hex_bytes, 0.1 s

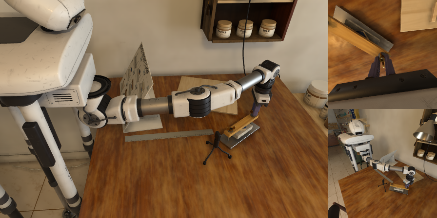R 426 716 833, -1 100 0, 9 0 100, 15. Base. Camera 1616, 0 65 76, 100 0 0

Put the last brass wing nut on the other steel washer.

7FC7FD81D800800800FFF800800800
